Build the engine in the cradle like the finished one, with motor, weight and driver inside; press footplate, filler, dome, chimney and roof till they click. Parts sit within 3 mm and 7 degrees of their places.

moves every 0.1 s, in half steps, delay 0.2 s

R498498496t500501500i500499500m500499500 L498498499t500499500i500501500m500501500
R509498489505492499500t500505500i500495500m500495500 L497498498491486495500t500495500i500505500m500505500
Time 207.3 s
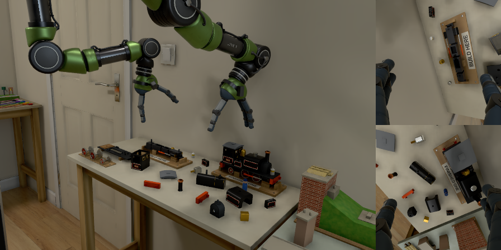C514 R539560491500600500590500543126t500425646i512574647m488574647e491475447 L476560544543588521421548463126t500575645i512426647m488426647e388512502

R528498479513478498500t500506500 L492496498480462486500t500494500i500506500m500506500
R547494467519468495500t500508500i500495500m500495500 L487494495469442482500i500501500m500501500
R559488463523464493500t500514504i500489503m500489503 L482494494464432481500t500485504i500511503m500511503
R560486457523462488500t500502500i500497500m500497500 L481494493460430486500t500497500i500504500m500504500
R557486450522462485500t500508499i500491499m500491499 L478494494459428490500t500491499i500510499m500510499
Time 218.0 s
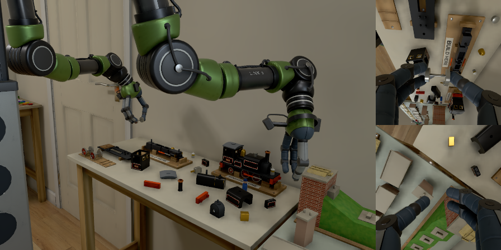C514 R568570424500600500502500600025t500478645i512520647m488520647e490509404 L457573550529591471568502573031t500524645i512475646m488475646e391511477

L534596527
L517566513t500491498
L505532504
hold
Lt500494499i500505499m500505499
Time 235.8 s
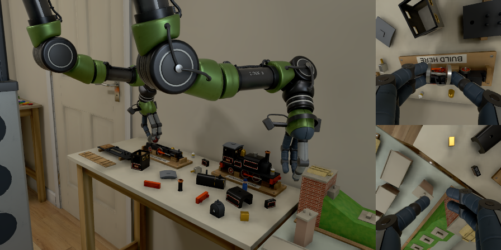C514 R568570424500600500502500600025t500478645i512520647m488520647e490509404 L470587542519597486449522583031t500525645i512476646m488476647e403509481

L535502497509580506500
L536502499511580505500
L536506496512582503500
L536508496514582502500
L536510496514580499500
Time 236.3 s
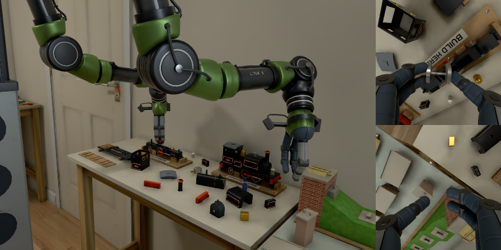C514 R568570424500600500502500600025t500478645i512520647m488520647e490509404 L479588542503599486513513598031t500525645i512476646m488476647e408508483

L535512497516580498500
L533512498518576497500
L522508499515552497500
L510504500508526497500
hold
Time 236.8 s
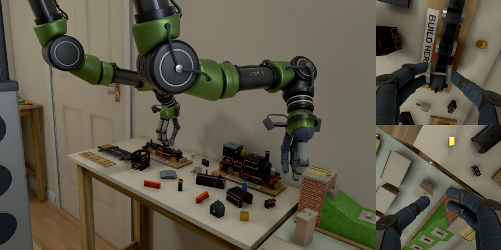C514 R568570424500600500502500600025t500478645i512520647m488520647e490509404 L487590541498600497562504579031t500525645i512476646m488476647e409508483

hold
L497498500
hold
hold
hold
L496498498
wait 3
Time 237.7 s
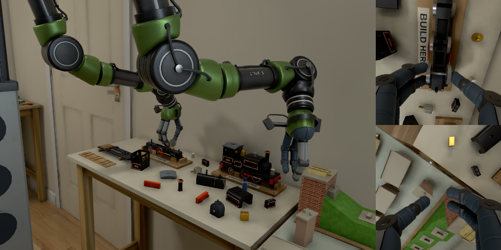C514 R568570424500600500502500600025t500478645i512520647m488520647e490509404 L488591542499600499567501575031t500525645i512476646m488476647e408508482

L499504498
L499512498500502500500
L499522498
L499530498
L497528500500500500500
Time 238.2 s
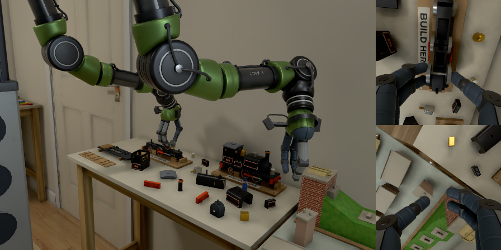C514 R568570424500600500502500600025t500478645i512520647m488520647e490509404 L488592541499600499567502574031t500525645i512476646m488476647e409508482

L497522500
L497512500
hold
hold
hold
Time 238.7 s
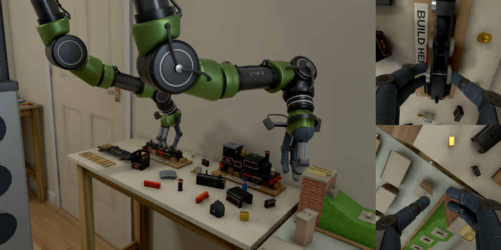C514 R568570424500600500502500600025t500478645i512520647m488520647e490509404 L488597541499600499567502574031t500525645i512476646m488476647e411507484

R475496510500498497500 L499508498
R454496521499496496500 L499516498t500493498i500506498m500505498
R429512534502496496500 L497514500t500498500i500502500m500502500
R417534538 Lt500501500i500499500m500499500
R416560538501500502500 Lt500502500i500498500m500498500
R426578531498504504500 L497494500t500503500i500497500m500497500
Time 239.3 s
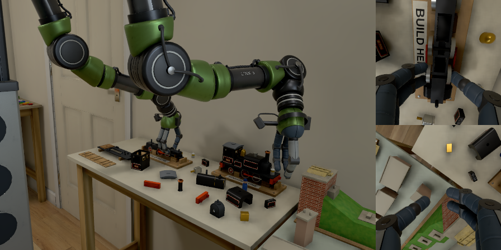C514 R560571428502600500500500600025t500478645i512520647m488520647e482511402 L488600541499600499567502574032t500525645i512476646m488476647e412506484

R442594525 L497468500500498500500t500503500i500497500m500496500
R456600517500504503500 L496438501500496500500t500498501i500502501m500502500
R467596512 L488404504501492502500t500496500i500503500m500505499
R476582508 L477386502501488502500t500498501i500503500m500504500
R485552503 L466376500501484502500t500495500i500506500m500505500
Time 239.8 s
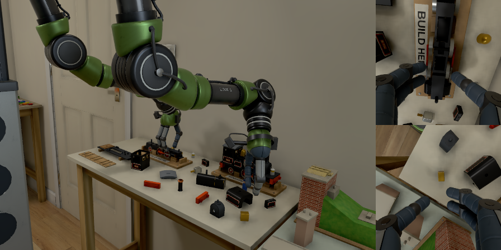C514 R546590434500600499502501600025t500478645i512520647m488520647e480511402 L487593542499600499566502575037t500528645i512474647m488474647e408508482

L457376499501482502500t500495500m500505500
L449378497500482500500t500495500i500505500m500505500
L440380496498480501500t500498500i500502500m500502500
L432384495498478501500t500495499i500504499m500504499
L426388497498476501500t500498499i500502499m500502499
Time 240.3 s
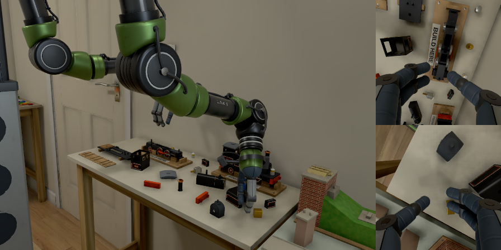C514 R544599435500600500502500600025t500478645i512520647m488520647e481511403 L479567542499600500556501583023t500521645i512480647m488481647e399510476

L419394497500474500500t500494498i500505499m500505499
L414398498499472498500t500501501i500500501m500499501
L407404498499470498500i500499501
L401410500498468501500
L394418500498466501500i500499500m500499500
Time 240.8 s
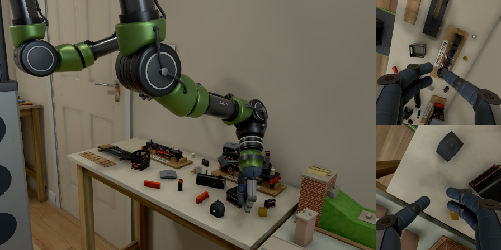C514 R544599435500600500502500600025t500478645i512520647m488520647e481511403 L462543541500600499540501592017t500517645i512483646m488484646e391512472

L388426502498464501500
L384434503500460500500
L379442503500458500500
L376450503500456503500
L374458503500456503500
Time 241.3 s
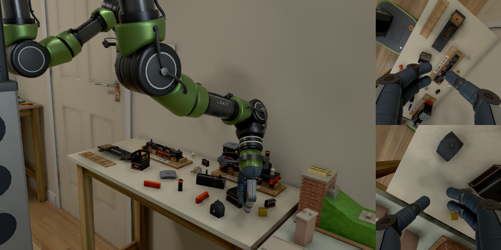C514 R544599435500600500502500600025t500478645i512520647m488520647e481511403 L442527542501600499517501599020t500519646i512482647m488482647e387512468

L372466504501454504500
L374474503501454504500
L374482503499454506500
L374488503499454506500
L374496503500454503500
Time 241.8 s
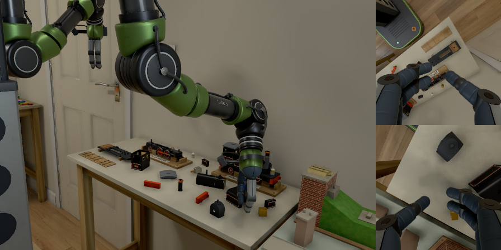C514 R544599435500600500502500600025t500478645i512520647m488520647e481511403 L412517542501600499480501598020t500519646i512482647m488482647e384512462

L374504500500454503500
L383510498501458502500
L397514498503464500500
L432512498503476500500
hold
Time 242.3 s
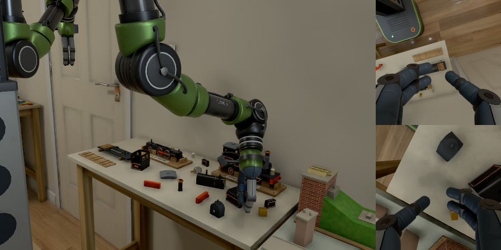C514 R544599435500600500502500600025t500478645i512520647m488520647e481511403 L388517543500600499451501587020t500519646i512482647m488482647e384512459

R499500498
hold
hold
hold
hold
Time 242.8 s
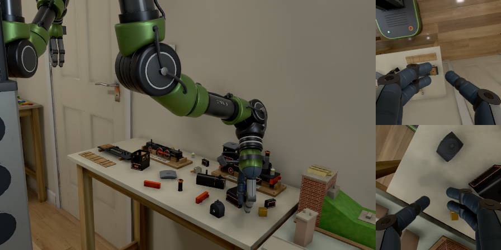C514 R544599435500600500502500600025t500478645i512520647m488520647e481511403 L379519543500600500442500582020t500519646i512482647m488482647e385511457

R524494510500486500500
R551490523502474499500
R572494532502464499500
R575502532500464500500
R555504522500474500500
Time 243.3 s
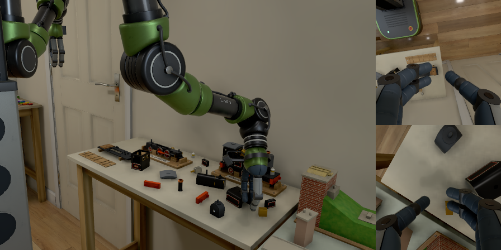C514 R551598438500600500490500599025t500478645i512520647m488520647e485510407 L379519543500600500442500582020t500519646i512482647m488482647e385511457

hold
hold
hold
hold
R497504500500510500500
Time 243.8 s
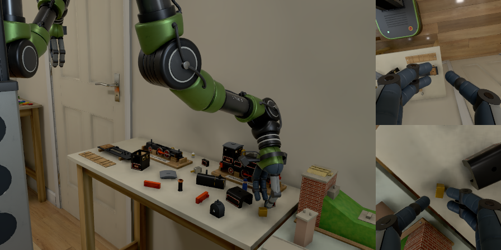C514 R558599441500600500478500598025t500478645i512520647m488520647e491508410 L379519543500600500442500582020t500519646i512482647m488482647e385511457

R498510501500520500500
R498514501500528500500
R498516501500528500500
R496524501500520500500
R497530500t500504500i500496500m500496500
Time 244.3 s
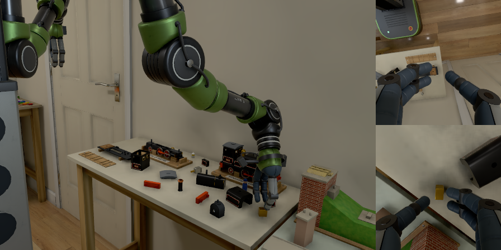C514 R558601441500600500490500599025t500478645i512520647m488520647e493507412 L379519543500600500442500582020t500519646i512482647m488482647e385511457

R497526500t500505500i500495500m500495500
Rt500505500i500495500m500495500
R500504500t500505500i500495500m500495500
Rt500505500i500495500m500495500
Rt500503499i500497499m500497499
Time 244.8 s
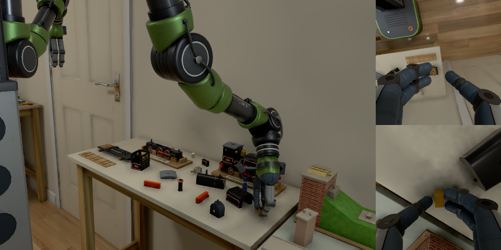C514 R557606441500600500497500600016t500483645i512516647m488516647e497505415 L379519543500600500442500582020t500519646i512482647m488482647e385511457

R499496498t500507497i500494498m500494498
R499486498t500512494i500491496m500491496
R499472498i500491496
R499446498t500512495i500490496m500490496
R499428498t500511496
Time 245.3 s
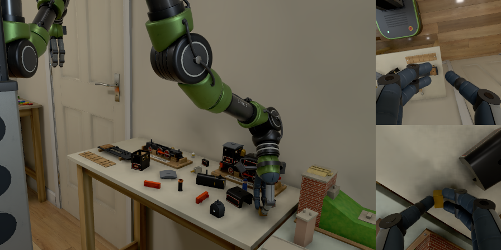C514 R557604441500600500496500600010t500487644i512514646m488513646e496506414 L379519543500600500442500582020t500519646i512482647m488482647e385511457

R496442498
R497468500
R499490498
hold
hold
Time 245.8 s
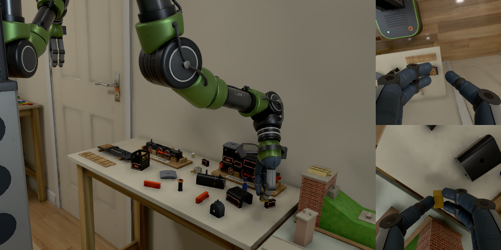C514 R557594441500600500496500600010t500487644i512514646m488513646e492508411 L379519543500600500442500582020t500519646i512482647m488482647e385511457

hold
hold
R479472525502480499500
R460448554503458500500
R440436581504438499500
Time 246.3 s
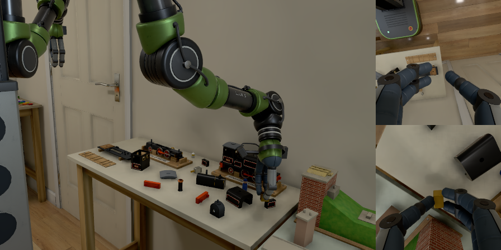C514 R557593442500600500494500600010t500487644i512514646m488513646e491508411 L379519543500600500442500582020t500519646i512482647m488482647e385511457

R429440593506430501500
R422450601506428501500
R422458603506428501500
R422466608507426500500
R421472606509426499500
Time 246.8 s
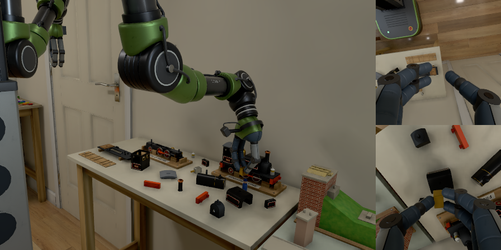C514 R542581463499600503446497584010t500487644i512514646m488513646e480510409 L379519543500600500442500582020t500519646i512482647m488482647e385511457

R420478607508426497500
R420480607508426497500
R419484610508426497500
R419486610508428497500
R419490610509428496500
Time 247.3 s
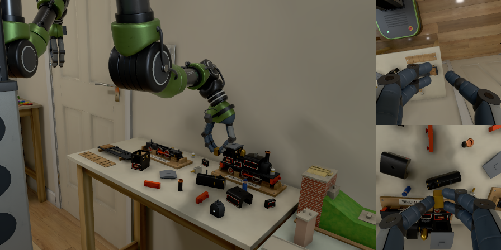C514 R526576485498600507412495546010t500487644i512514646m488513646e477510410 L379519543500600500442500582020t500519646i512482647m488482647e385511457

R419492610509428496500
R421494609509428496500
R421496609509428496500
R421500609511428495500
R419502610510428493500
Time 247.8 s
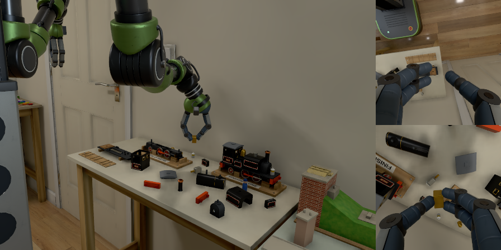C514 R508575510497599511400498492010t500487644i512514646m488513646e475509418 L379519543500600500442500582020t500519646i512482647m488482647e385511457

R419506610511426492500
R421508609511428492500
R428514599510432493500
R439514583508442494500
R461510553506462495500
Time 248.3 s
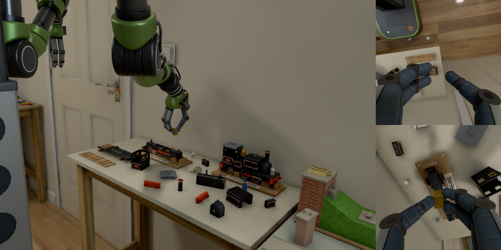C514 R489577537495599515423506437010t500487644i512514646m488513646e472504433 L379519543500600500442500582020t500519646i512482647m488482647e385511457

R483504525
hold
hold
R502498496501500502500
hold
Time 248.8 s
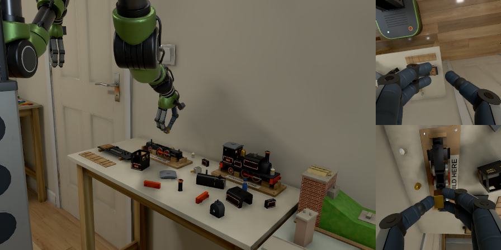C514 R484578544495598517435509425010t500487644i512514646m488513646e471501438 L379519543500600500442500582020t500519646i512482647m488482647e385511457

hold
R500500497
R500508497e500510500 L500508497e500510500
R500524497e500528500 L499524496e500528500
R500542497t500510497i500489496m500490496e500544500 L499544496e500544500
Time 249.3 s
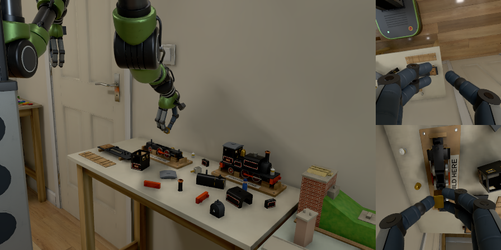C514 R484578544494598517435509425010t500487644i512514646m488513646e471501438 L379519543500600500442500582020t500519646i512482647m488482647e385511457

R500554497e500550503 L500554497e499552498
R500554497e500550503 L500554497e499552498
R500544497e500550500 L500546497e500550503
R500526497e499538498 L499528496e501538504
hold
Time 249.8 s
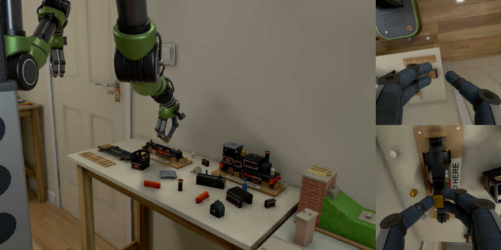C514 R484590544494598517435509425010t500486645i512513646m488513646e471512438 L379530543500600500442500582020t500519646i512482647m488482647e385522457

hold
hold
hold
hold
R500502497505496494500
R500504497509494491500
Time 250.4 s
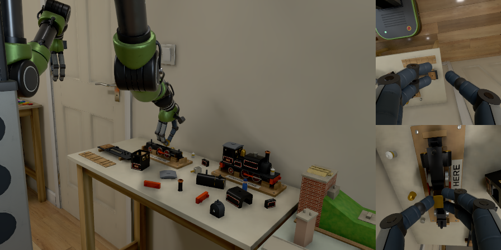C514 R484591544494598517435509425010t500486645i512513646m488513646e471514438 L379532543500600500442500582020t500519646i512482647m488482647e385524457

R500508497509494491500
R500510497 L500498497
R500512497
R500512497
R501506494
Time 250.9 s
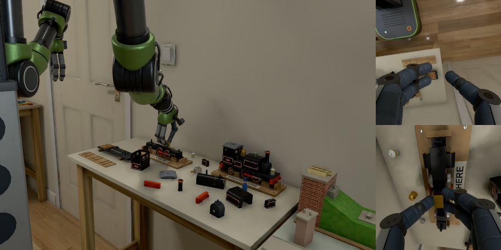C514 R484593544498598521438515423010t500486645i512513646m488513646e471515436 L379532543500600500442500582020t500519646i512482647m488482647e385524457

R501502492498500501500
R500502493487500499500
R500502500477500499500
R500500507469500498500
R500502510466500497500
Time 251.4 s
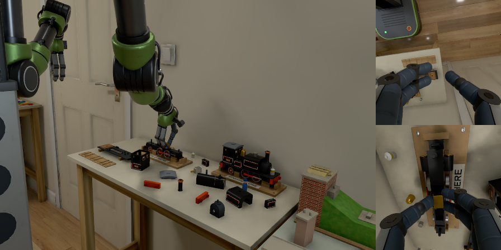C514 R484594543499599515438511423010t500486645i512513646m488513646e471513439 L379532543500600500442500582020t500519646i512482647m488482647e385524457

R500506507474500499500
R498510504
R499510498
hold
hold
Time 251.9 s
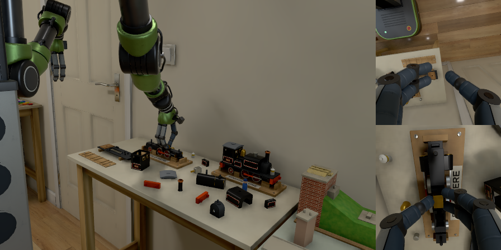C514 R484597545499600499438498422010t500486645i512513646m488513646e471505452 L379532543500600500442500582020t500519646i512482647m488482647e385524457

Rt500511495i500490496
hold
hold
hold
hold
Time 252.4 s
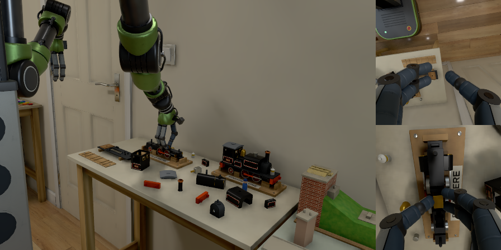C514 R484597544499600499437499422010t500486645i512513646m488513646e471505453 L379532543500600500442500582020t500519646i512482647m488482647e385524457

R500498497t500510496i500491497m500492497
Rt500505499i500496499m500496499
Rt500499500i500501500m500501500
R502494496502502499500t500498500i500502500m500502500
R509480489502516499500t500497500i500503500m500503500
R516464478503532498500t500497500i500504500m500504500
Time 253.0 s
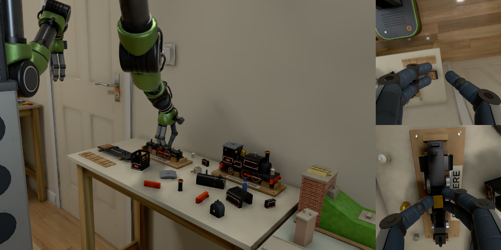C514 R484597545499600499438499422011t500485645i512514646m488513646e471505453 L379532543500600500442500582020t500519646i512482647m488482647e385524457

R528462467502552496500t500497500
R536468457504568495500i500503500m500503500
R542478452504576495500t500498500m500502500
R544486448506578495500
R547492449506580495500i500501500
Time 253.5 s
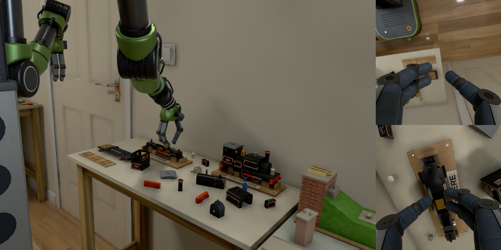C514 R489591539501600501415502447020t500481645i512518646m488518646e471509446 L379532543500600500442500582020t500519646i512482647m488482647e385524457

R547496449506580495500
R547500449508580497500
R546502447508578497500
R547508446509578499500
R547512446509578499500
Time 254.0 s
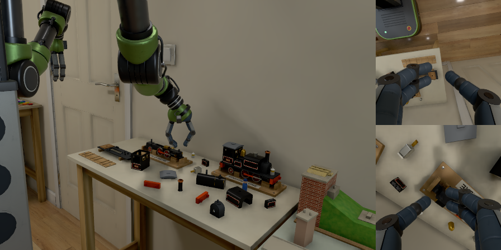C514 R500590528506600504400505505022t500480645i512519647m488519647e473511443 L379532543500600500442500582020t500519646i512482647m488482647e385524457

R546520447510578500500
R546526447510578500500
R544536451510576500500
R539542455508568501500
R527532468506546501500
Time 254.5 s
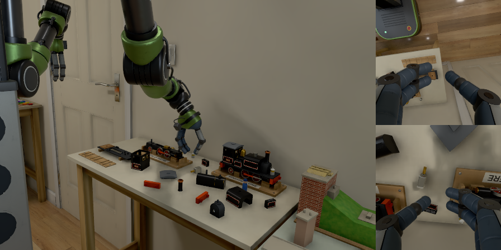C514 R510594517509599508421503561022t500480645i512519647m488519647e478511443 L379532543500600500442500582020t500519646i512482647m488482647e385524457

hold
hold
hold
R499498498500500500500
R500502497
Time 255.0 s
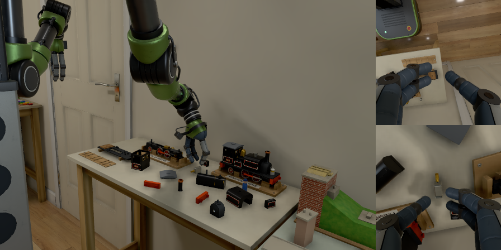C514 R514599512511599508439500579022t500480645i512519647m488519647e480510444 L379532543500600500442500582020t500519646i512482647m488482647e385524457

R500516497
R500530497
R500536497
R502532499t500504500i500496500m500496500
R500520497t500505500i500495500m500495500
R500510497t500505500
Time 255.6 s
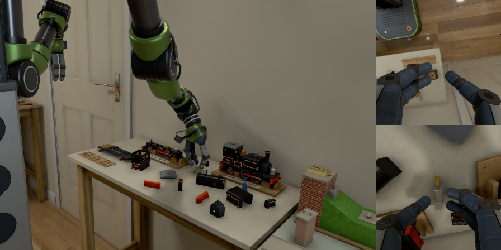C514 R515604512511599508439500579022t500480645i512519647m488519647e481507448 L379532543500600500442500582020t500519646i512482647m488482647e385524457

Rt500505500i500495500m500495500
R500498497t500502499i500499499m500499499
R499486498t500505498i500496499m500496499
R499470498t500509496i500493497m500493497
R499446498t500510496i500492497m500492497
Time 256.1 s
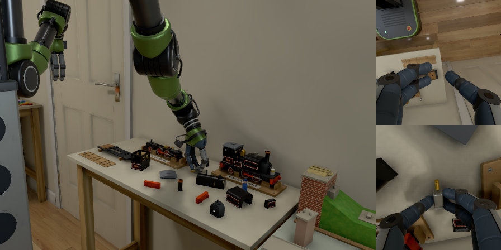C514 R515606512511599508439500579013t500485646i512515647m488514647e481506449 L379532543500600500442500582020t500519646i512482647m488482647e385524457

R499430496i500492497m500492497
R499442496
R499468496
hold
hold
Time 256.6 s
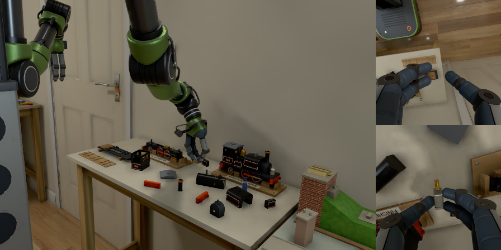C514 R514596512511599508439500579010t500486645i512514646m488514646e480511442 L379532543500600500442500582020t500519646i512482647m488482647e385524457

hold
hold
R500498497
R490490507500486500500
R473476527501458502500
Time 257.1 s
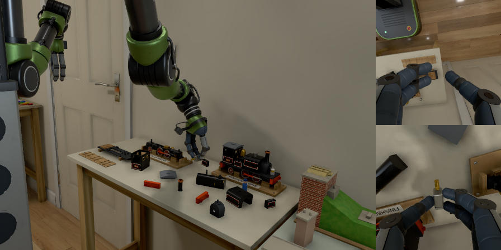C514 R515595512511599508439500579010t500486645i512514646m488514646e480511442 L379532543500600500442500582020t500519646i512482647m488482647e385524457

R454466546501434502500
R443468554503420500500
R437474560504416499500
R436482561504416499500
R436488561506416498500
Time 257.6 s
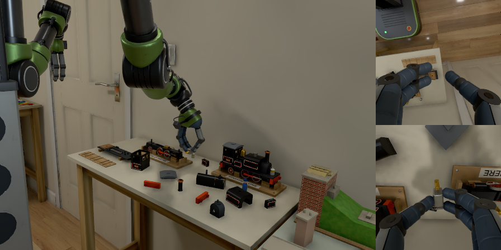C514 R505589522505599513410499544010t500486645i512514646m488514646e475513439 L379532543500600500442500582020t500519646i512482647m488482647e385524457

R436492561508416497500
R436496561509416496500
R435496564511416495500
R434500562513416493500
R435504564514418492500
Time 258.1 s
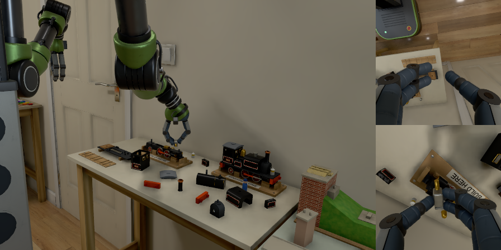C514 R490588536498598518402501481010t500486645i512514646m488514646e471514438 L379532543500600500442500582020t500519646i512482647m488482647e385524457

R436512561514418492500
R437518560516420491500
R452516547514436495500
R472510525510464497500
hold
